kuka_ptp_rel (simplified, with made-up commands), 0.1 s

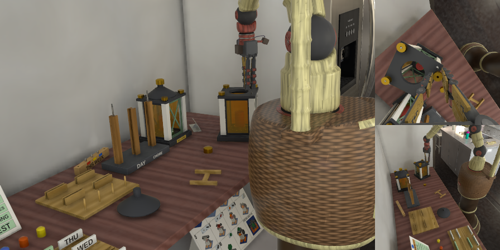R joints 43 24 32 81 0 43 -101, 484 -424 249, 0 0 -100, -85 53 0, 25. Torso joints 425. Base. Camera -476 1175 697, 60 -74 -31, -79 -61 -7

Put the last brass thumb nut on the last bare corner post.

PTP_REL {A1 0.29, A2 0.14, A3 -0.12, A4 -0.20, A5 0.57, A6 0.21, A7 -1.27}
GRIP(13.0)
